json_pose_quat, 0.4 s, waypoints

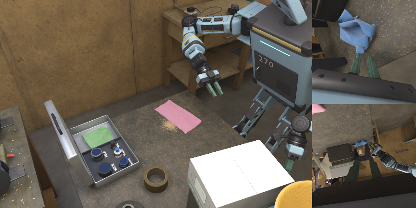R 412 -52 171, 9 92 -38, -99 10 0, 28. L 404 384 56, 50 34 -80, -66 -44 -60, 18. Base. Camera 1155 638 930, -38 -66 -65, -87 50 0
{"right": {"position": [0.412, -0.052, 0.171], "rotation": [0.412, -0.556, 0.617, 0.375], "gripper": 0.028}, "left": {"position": [0.404, 0.384, 0.056], "rotation": [0.280, -0.837, 0.446, -0.149], "gripper": 0.018}, "base": [0.000, 0.000, 0.000]}

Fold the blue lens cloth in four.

{"left": {"position": [0.404, 0.398, 0.050], "rotation": [0.208, -0.726, 0.630, -0.179]}}
